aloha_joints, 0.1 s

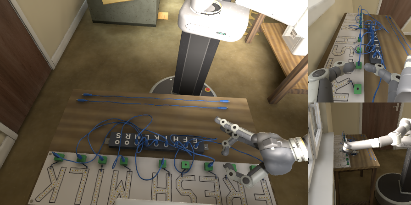R joints -74 89 -76 72 5 83 159, 652 206 94, 24 -77 -60, -96 -30 0, 23, tips 0 -24 158, 30 124 158, 0 22 160, -30 122 160. Torso joints 767. Base. Camera 892 53 645, -54 -19 -82, -35 94 2
[-1.288, 1.561, -1.320, 1.254, 0.092, 1.455, 2.767, 0.15, 0.000, -0.024, 0.158, 0.030, 0.124, 0.158, 0.000, 0.022, 0.160, -0.030, 0.122, 0.160, 0.767, 0.000, 0.000, 0.000]

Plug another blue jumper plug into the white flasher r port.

[-1.303, 1.522, -1.329, 1.314, 0.091, 1.431, 2.735, 0.15, 0.000, -0.024, 0.158, 0.030, 0.125, 0.157, 0.000, 0.022, 0.160, -0.030, 0.126, 0.156, 0.767, 0.000, 0.000, 0.000]
